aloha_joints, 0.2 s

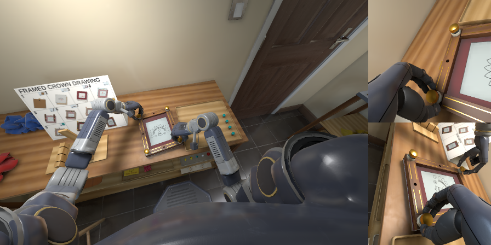R joints 25 2 -36 109 29 -86 -46, 379 -56 856, 0 1 -100, 48 88 0, 18, tips 15 30 124, 24 63 125, 6 63 125, -10 40 63, -21 39 57. L joints 37 44 -60 71 50 -61 -22, 593 159 855, -1 0 -100, -80 61 1, 27, tips 15 -26 125, 24 -68 126, 6 -68 125, -9 -41 58, -22 -39 53. Torso joints 619. Base. Head -13 57. Camera 101 -15 1466, 52 -12 -84, -22 -97 0
[0.641, 0.776, -1.043, 1.237, 0.879, -1.066, -0.375, 0.28, 0.015, -0.026, 0.125, 0.024, -0.068, 0.126, 0.006, -0.068, 0.125, -0.009, -0.041, 0.058, -0.022, -0.039, 0.053, 0.435, 0.028, -0.623, 1.909, 0.507, -1.494, -0.806, 0.19, 0.015, 0.030, 0.124, 0.024, 0.063, 0.125, 0.006, 0.063, 0.125, -0.010, 0.040, 0.063, -0.021, 0.039, 0.057, 0.619, 0.000, 0.000, 0.000, -0.227, 1.000]

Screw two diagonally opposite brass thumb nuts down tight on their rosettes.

[0.602, 0.680, -1.031, 1.362, 0.450, -1.089, 0.213, 0.29, 0.015, -0.025, 0.125, 0.024, -0.068, 0.126, 0.006, -0.067, 0.125, -0.009, -0.039, 0.061, -0.021, -0.039, 0.055, 0.384, -0.117, -0.666, 2.012, 0.160, -1.317, -0.385, 0.03, 0.017, 0.040, 0.121, 0.023, 0.058, 0.124, 0.006, 0.058, 0.123, -0.010, 0.040, 0.060, -0.020, 0.039, 0.055, 0.619, 0.000, 0.000, 0.000, -0.225, 0.999]
